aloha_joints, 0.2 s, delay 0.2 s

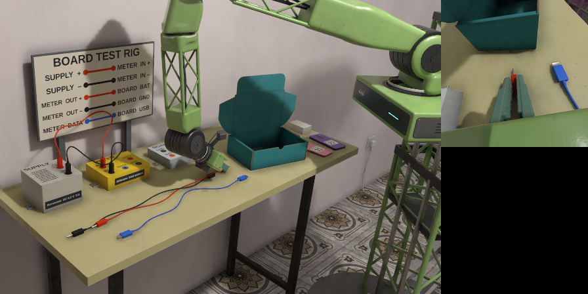R joints 0 71 114 -41 48 4, 580 -118 808, -62 -49 -61, -62 78 0, 10. Torso joints 857. Base. Camera 879 1272 1502, -18 -90 -40, -98 16 8
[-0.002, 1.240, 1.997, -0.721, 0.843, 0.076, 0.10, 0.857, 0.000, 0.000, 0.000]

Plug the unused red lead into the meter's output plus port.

[0.037, 1.126, 2.054, -0.639, 0.723, 0.074, 0.00, 0.857, 0.000, 0.000, 0.000]
